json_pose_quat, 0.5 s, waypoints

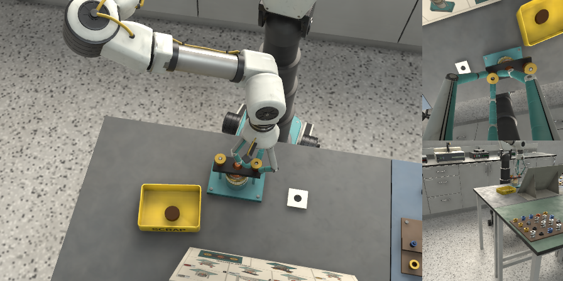R 361 40 915, 0 1 -100, -57 -82 -1, 24, tips 0 -18 199, 17 9 200, -16 10 199. Base. Camera 937 137 2065, -46 -17 -87, -34 94 -1
{"arm": {"position": [0.361, 0.040, 0.915], "rotation": [0.003, -0.954, 0.299, 0.000], "gripper": 0.024, "thumb": [0.000, -0.018, 0.199], "index": [0.017, 0.009, 0.200], "middle": [-0.016, 0.010, 0.199]}, "base": [0.000, 0.000, 0.000]}

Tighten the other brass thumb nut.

{"arm": {"position": [0.361, 0.039, 0.915], "rotation": [0.004, -0.550, 0.835, 0.002], "gripper": 0.009, "thumb": [0.000, 0.001, 0.192], "index": [-0.010, -0.004, 0.188], "middle": [0.006, -0.005, 0.189]}}
